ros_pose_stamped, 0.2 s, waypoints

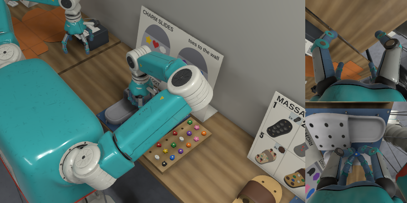R 368 -44 114, -1 0 -100, -74 67 0, 12, tips 0 -12 123, 14 0 123, 0 14 123, -12 0 123. L 346 350 157, 0 0 -100, 6 -100 0, 109, tips 0 61 123, 61 0 123, 0 -61 123, -61 0 123. Base. Camera -151 -773 1075, 42 54 -73, 78 -62 -1
right_pose: {position: {x: 0.3680, y: -0.0441, z: 0.1141}, orientation: {x: 0.408, y: -0.913, z: 0.000, w: 0.005}}
right_gripper: {position: 0.0124}
right_thumb: {thumb_x: 0.0000, thumb_y: -0.0118, thumb_z: 0.1229}
right_index: {index_x: 0.0142, index_y: 0.0000, index_z: 0.1225}
right_middle: {middle_x: 0.0000, middle_y: 0.0140, middle_z: 0.1227}
right_ring: {ring_x: -0.0117, ring_y: 0.0000, ring_z: 0.1231}
left_pose: {position: {x: 0.3461, y: 0.3502, z: 0.1568}, orientation: {x: -1.000, y: -0.028, z: 0.002, w: 0.001}}
left_gripper: {position: 0.1086}
left_thumb: {thumb_x: 0.0000, thumb_y: 0.0610, thumb_z: 0.1231}
left_index: {index_x: 0.0610, index_y: 0.0000, index_z: 0.1230}
left_middle: {middle_x: 0.0000, middle_y: -0.0609, middle_z: 0.1231}
left_ring: {ring_x: -0.0611, ring_y: 0.0000, ring_z: 0.1230}
base: {forward: 0.0000, left: 0.0000, turn_left: 0.000}

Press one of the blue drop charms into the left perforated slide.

right_pose: {position: {x: 0.3914, y: 0.0009, z: 0.1139}, orientation: {x: 0.411, y: -0.912, z: -0.001, w: 0.001}}
right_gripper: {position: 0.0002}
right_thumb: {thumb_x: 0.0000, thumb_y: -0.0044, thumb_z: 0.1194}
right_index: {index_x: 0.0050, index_y: 0.0000, index_z: 0.1179}
right_middle: {middle_x: 0.0000, middle_y: 0.0050, middle_z: 0.1182}
right_ring: {ring_x: -0.0015, ring_y: 0.0000, ring_z: 0.1175}
left_pose: {position: {x: 0.3461, y: 0.3501, z: 0.1567}, orientation: {x: -1.000, y: -0.028, z: 0.003, w: 0.001}}
left_gripper: {position: 0.1082}
left_thumb: {thumb_x: 0.0000, thumb_y: 0.0608, thumb_z: 0.1231}
left_index: {index_x: 0.0611, index_y: 0.0000, index_z: 0.1229}
left_middle: {middle_x: 0.0000, middle_y: -0.0608, middle_z: 0.1231}
left_ring: {ring_x: -0.0611, ring_y: 0.0000, ring_z: 0.1229}
